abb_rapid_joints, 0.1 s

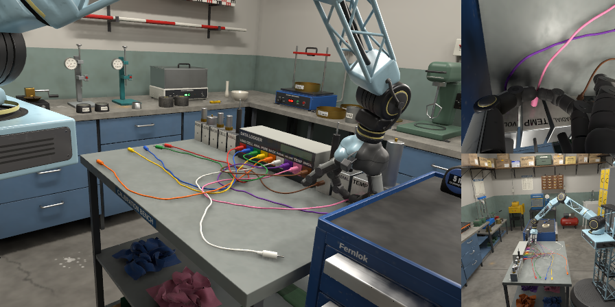R joints 53 58 29 84 -16 42 -111, 728 -392 885, 15 19 -97, 6 98 20, 0, tips 0 -15 160, 30 110 169, 0 8 161, -30 110 168. Torso joints 575. Base. Camera -106 -686 1242, 74 61 -29, 65 -76 6
MoveAbsJ [53.2,58.2,28.6,84.2,-15.6,41.8,-111.3], vmax, fine, tool0;
g_MoveTo 0.0;
Set_thumb [0.0,-14.6,159.7];
Set_index [30.3,109.5,168.6];
Set_middle [0.0,7.6,160.7];
Set_ring [-30.3,110.3,167.9];
Set_torso [575.2];
Set_base [0.0,0.0,0.0];

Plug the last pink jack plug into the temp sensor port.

MoveAbsJ [52.9,58.6,28.6,83.2,-15.6,42.3,-111.3], vmax, fine, tool0;
Set_thumb [0.0,-10.7,157.0];
Set_index [30.3,109.5,168.7];
Set_middle [0.0,2.7,157.9];
Set_ring [-30.3,110.0,168.1];
Set_base [0.1,0.0,0.0];
